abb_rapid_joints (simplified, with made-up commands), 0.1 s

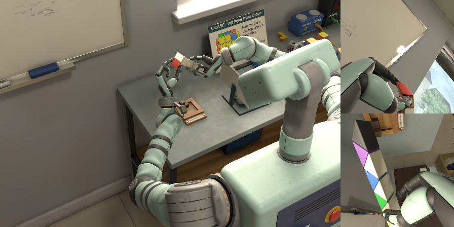R joints 61 51 -40 86 -84 54 -14, 639 -93 1008, 71 70 6, -42 49 -76, 12, tips 14 22 104, 13 55 105, 5 38 52. L joints 50 14 -41 71 44 54 34, 618 -18 1050, 36 -80 48, -61 -59 -53, 12, tips 13 -21 104, 13 -55 106, 5 -38 53. Torso joints 214. Base. Camera -285 483 1850, 62 -33 -71, -47 -88 0
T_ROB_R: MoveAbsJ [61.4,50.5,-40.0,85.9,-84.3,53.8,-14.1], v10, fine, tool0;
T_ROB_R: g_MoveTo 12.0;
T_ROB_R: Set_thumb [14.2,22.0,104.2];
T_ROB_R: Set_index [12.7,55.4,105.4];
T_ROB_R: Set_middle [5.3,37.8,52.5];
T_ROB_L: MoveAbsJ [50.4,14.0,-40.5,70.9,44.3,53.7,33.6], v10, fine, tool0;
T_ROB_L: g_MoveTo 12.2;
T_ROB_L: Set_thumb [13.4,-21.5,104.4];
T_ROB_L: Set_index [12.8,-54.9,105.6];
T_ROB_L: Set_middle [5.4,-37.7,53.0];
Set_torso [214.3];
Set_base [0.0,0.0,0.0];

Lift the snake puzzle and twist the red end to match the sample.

T_ROB_R: MoveAbsJ [66.4,52.6,-44.3,84.3,-85.1,62.7,-17.4], v200, fine, tool0;
T_ROB_R: g_MoveTo 0.0;
T_ROB_R: Set_thumb [11.6,33.7,101.2];
T_ROB_R: Set_index [14.8,42.2,101.3];
T_ROB_R: Set_middle [5.3,37.9,52.4];
T_ROB_L: MoveAbsJ [51.8,19.4,-44.9,72.5,41.8,52.4,39.0], v300, fine, tool0;
T_ROB_L: g_MoveTo 0.0;
T_ROB_L: Set_thumb [13.5,-32.8,101.6];
T_ROB_L: Set_index [14.6,-42.4,102.1];
T_ROB_L: Set_middle [5.4,-37.7,52.9];
